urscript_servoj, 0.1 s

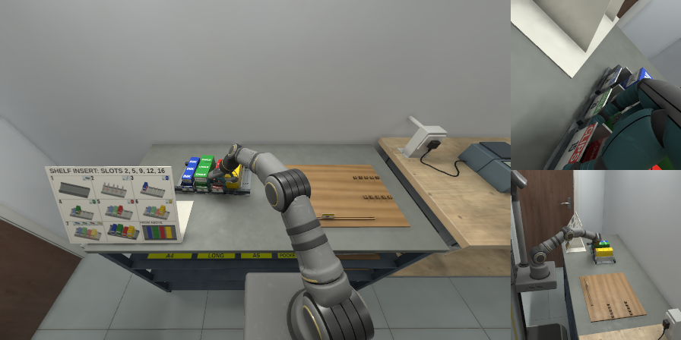R joints -19 56 10 62 35 51 -83, 524 334 54, -3 3 -100, 5 100 3, 30, tips 13 9 104, 12 67 105, 6 38 53. Torso joints 559. Base. Head 0 46. Camera 21 160 682, 70 0 -72, 0 -100 0
servoj([-0.3393, 0.9707, 0.1699, 1.0835, 0.6163, 0.8850, -1.4400])
rq_move(159)
set_thumb([0.013, 0.009, 0.104])
set_index([0.012, 0.067, 0.105])
set_middle([0.006, 0.038, 0.053])
set_torso([0.559])
set_base([0.000, 0.000, 0.0000])
set_head([-0.0002, 0.8008])

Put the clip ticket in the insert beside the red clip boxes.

servoj([-0.3559, 1.0150, 0.1518, 1.0118, 0.5977, 0.9377, -1.3921])
rq_move(208)
set_thumb([0.013, 0.021, 0.103])
set_index([0.014, 0.055, 0.104])
set_middle([0.005, 0.038, 0.053])
set_base([0.000, 0.000, 0.0001])
